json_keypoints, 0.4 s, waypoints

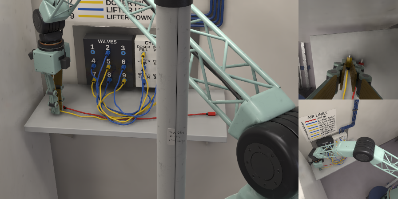R 761 682 27, 1 3 -100, 97 -23 0, 12. Camera -681 175 856, 87 10 -48, 10 -99 -1
{"arm": {"points": [760.2, 678.8, 146.9, 745.2, 686.2, 27.0, 776.5, 678.7, 26.9]}}

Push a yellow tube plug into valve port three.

{"arm": {"points": [778.0, 642.6, 285.7, 772.7, 653.3, 165.8, 789.0, 641.7, 165.8]}}
